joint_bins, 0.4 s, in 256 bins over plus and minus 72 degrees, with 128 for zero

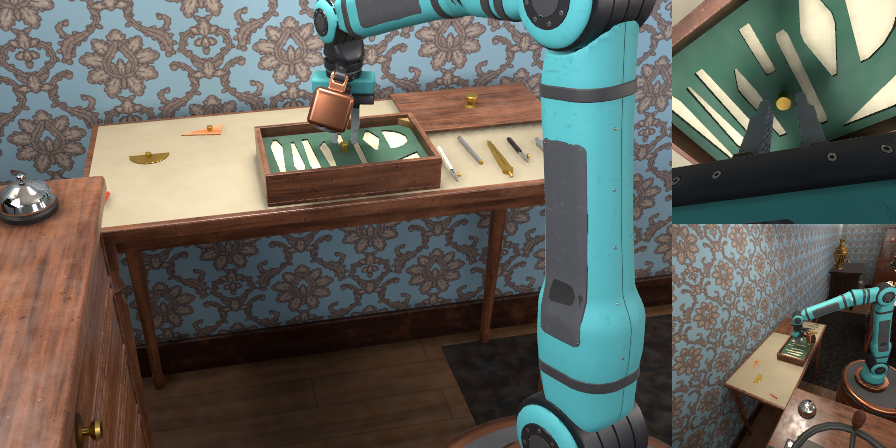R joints 0 6 106 0 68 -145, 700 2 75, 0 0 -100, -58 -82 0, 26. Camera -411 651 688, 74 -42 -53, -50 -87 -2

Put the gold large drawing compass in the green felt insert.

134 125 130 128 129 162 60
